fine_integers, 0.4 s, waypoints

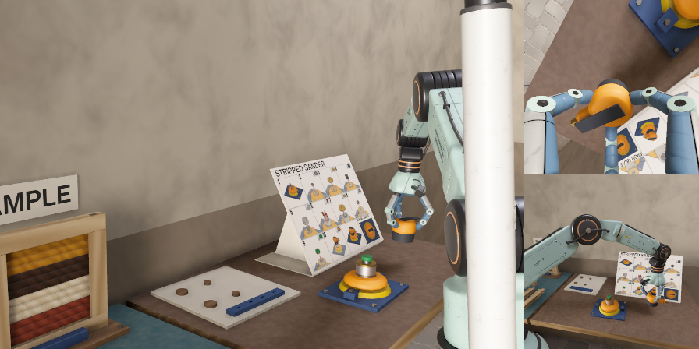R 324 -553 971, 1 0 -100, 98 19 1, 53, tips 0 -36 141, 30 17 137, -29 17 137. Base. Camera -204 850 1365, 57 -80 -18, -81 -59 3
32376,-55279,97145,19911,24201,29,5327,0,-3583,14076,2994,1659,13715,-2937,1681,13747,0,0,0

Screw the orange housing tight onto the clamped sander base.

32181,-44446,100058,18235,25552,37,3850,0,-2428,13683,1550,878,13152,-1493,891,13194,15,11,1
